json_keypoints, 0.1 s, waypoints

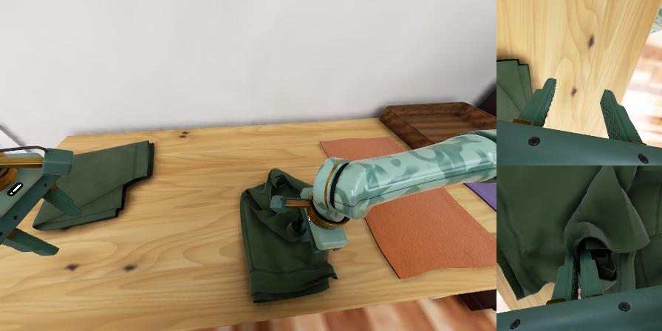R 370 -160 824, 10 1 -100, 100 1 10, 5. L 370 289 952, 0 1 -100, -100 3 0, 55. Base. Head -6 46. Camera 209 -8 1236, 69 -7 -72, -10 -100 0
{"right": {"points": [358.8, -161.3, 943.8, 358.0, -159.8, 823.2, 382.9, -159.6, 825.6]}, "left": {"points": [369.4, 288.1, 1072.1, 332.1, 290.1, 952.1, 407.2, 287.7, 952.2]}, "base": [0.0, 0.0, 0.000], "head": [-0.099, 0.799]}

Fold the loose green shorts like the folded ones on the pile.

{"right": {"points": [350.9, -160.5, 937.8, 340.1, -159.0, 816.2, 384.9, -158.8, 820.6]}, "left": {"points": [369.2, 288.4, 1072.6, 331.9, 290.5, 952.5, 407.1, 287.9, 952.7]}, "base": [-0.4, -0.4, 0.000], "head": [-0.096, 0.787]}
